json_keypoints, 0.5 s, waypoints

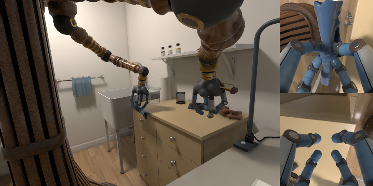R 614 -363 254, 24 14 -96, -71 70 -7, 40, tips 0 -30 179, 30 0 179, 0 30 178, -30 0 178. L 506 168 184, -25 0 -97, 69 70 -18, 26, tips 0 23 178, 22 0 177, 1 -23 178, -25 1 178. Base. Camera 0 -781 494, 48 86 -18, 86 -50 -7
{"right": {"points": [586.1, -380.1, 369.8, 635.5, -384.2, 256.5, 593.1, -342.2, 252.3], "thumb": [0.0, -29.7, 178.6], "index": [29.9, -0.1, 178.7], "middle": [0.2, 29.8, 178.3], "ring": [-29.9, 0.2, 178.3]}, "left": {"points": [536.8, 167.8, 299.9, 522.3, 184.3, 179.7, 490.4, 151.7, 187.9], "thumb": [0.0, 23.4, 178.0], "index": [22.1, -0.4, 177.1], "middle": [0.8, -22.5, 177.7], "ring": [-25.4, 1.0, 177.5]}, "base": [0.0, 0.0, 0.000]}

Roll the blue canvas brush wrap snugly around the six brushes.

{"right": {"points": [586.0, -380.0, 369.9, 635.3, -384.0, 256.6, 593.1, -342.1, 252.4], "thumb": [0.0, -29.7, 178.1], "index": [29.4, 0.0, 178.7], "middle": [0.2, 30.1, 178.4], "ring": [-30.2, 0.2, 178.4]}, "left": {"points": [552.5, 168.4, 296.2, 537.2, 184.0, 176.2, 507.3, 153.3, 184.0], "thumb": [0.0, 22.4, 177.3], "index": [21.4, -0.2, 176.8], "middle": [-0.3, -20.3, 176.3], "ring": [-23.5, 0.1, 176.7]}}
